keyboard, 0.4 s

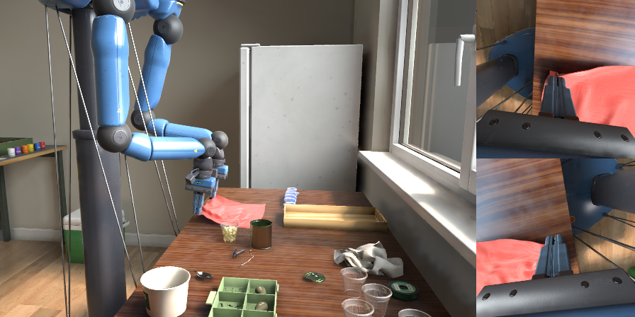R -144 415 1330, -13 99 2, -98 -14 17, 2. L -105 415 1549, -12 99 3, 98 13 -18, 1. Base. Camera 1215, 0 17 99, 100 0 0

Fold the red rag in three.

R> d32 r27 s9 k1 l4 L> d35 r28 s1 k1 l3 x1
